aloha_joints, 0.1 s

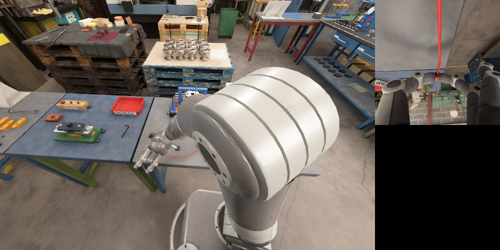R joints -82 14 -43 136 69 50 139, 308 415 58, -9 64 -76, -100 -4 8, 7, tips 0 -17 158, 30 95 176, 0 14 161, -30 95 176. Torso joints 673. Base. Camera 16 167 677, 63 9 -77, 14 -99 0
[-1.425, 0.240, -0.756, 2.366, 1.202, 0.865, 2.429, 0.05, 0.000, -0.017, 0.158, 0.030, 0.095, 0.176, 0.000, 0.014, 0.161, -0.030, 0.095, 0.176, 0.673, 0.000, 0.000, 0.000]

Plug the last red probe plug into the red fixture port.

[-1.439, 0.224, -0.768, 2.345, 1.125, 0.853, 2.505, 0.00, 0.000, -0.007, 0.152, 0.030, 0.095, 0.176, 0.000, -0.004, 0.150, -0.030, 0.095, 0.176, 0.673, 0.000, 0.000, 0.000]
